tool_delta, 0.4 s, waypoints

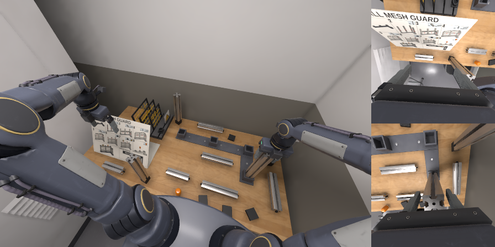R 373 578 292, 0 100 0, 95 0 -30, 65. L -370 470 393, 0 100 0, 95 0 -30, 110. Base. Camera 839, 0 75 66, 100 0 0

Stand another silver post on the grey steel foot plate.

R507507436500499501510 L500500500500500500500 B500500500
